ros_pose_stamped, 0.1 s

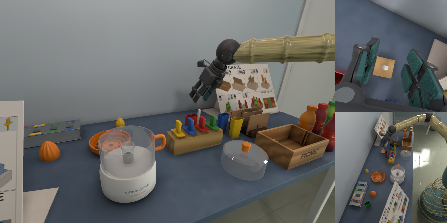R 916 -330 152, 54 7 -84, 13 -99 0, 49. Base. Camera 291 127 382, 83 -40 -38, -42 -91 3
pose: {position: {x: 0.9156, y: -0.3296, z: 0.1523}, orientation: {x: -0.958, y: -0.062, z: -0.281, w: 0.018}}
gripper: {position: 0.0487}
base: {forward: 0.0000, left: 0.0000, turn_left: 0.000}

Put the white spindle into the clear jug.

pose: {position: {x: 0.9158, y: -0.3303, z: 0.1467}, orientation: {x: -0.957, y: -0.064, z: -0.281, w: 0.019}}
gripper: {position: 0.0397}
